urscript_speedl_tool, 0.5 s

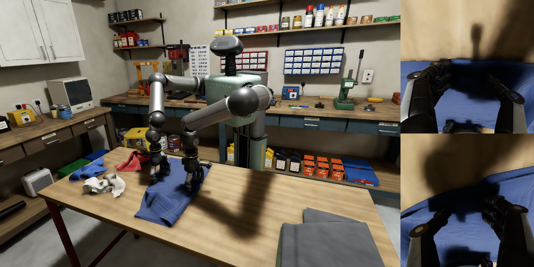R -243 602 930, 1 100 2, 40 -2 92, 59, tips 0 -39 145, 23 38 146, 0 38 147, -23 38 147. L -64 601 849, 0 100 2, -42 2 -91, 59, tips 0 39 145, 23 -38 147, 0 -38 147, -23 -38 147. Base. Camera 1463, -2 37 93, 100 5 0

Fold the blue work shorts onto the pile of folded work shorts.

speedl(in_tool([0.000, 0.000, 0.000, -0.01, 0.00, 0.00]), a=5) # right
rq_move(191) # right
set_thumb([0.000, 0.038, -0.007]) # right
set_index([0.000, -0.022, -0.002]) # right
set_middle([0.000, -0.022, -0.002]) # right
set_ring([0.000, -0.023, -0.002]) # right
speedl(in_tool([0.000, 0.001, 0.005, 0.00, 0.00, 0.00]), a=5) # left
rq_move(187) # left
set_thumb([0.000, -0.037, -0.007]) # left
set_index([0.000, 0.021, -0.002]) # left
set_middle([0.000, 0.021, -0.002]) # left
set_ring([0.000, 0.021, -0.002]) # left
set_base([0.000, 0.000, 0.000])
